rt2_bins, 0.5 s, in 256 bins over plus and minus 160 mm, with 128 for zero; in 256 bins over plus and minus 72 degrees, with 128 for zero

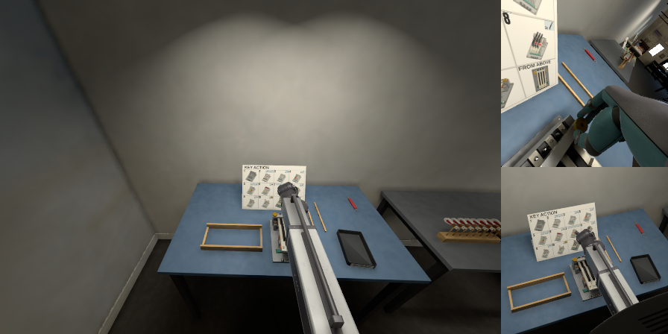R 699 -75 113, -3 8 -100, 23 -97 -8, 19, tips 15 29 121, 24 63 123, 5 62 122, -8 28 67, -17 31 58. Base. Camera 42 174 872, 83 2 -56, 3 -100 0

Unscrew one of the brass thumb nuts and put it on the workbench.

0 128 129 128 128 128 226 242 128 128 128 128 128 128 128 128 128 128 128 127 128 128 128 128 128 128
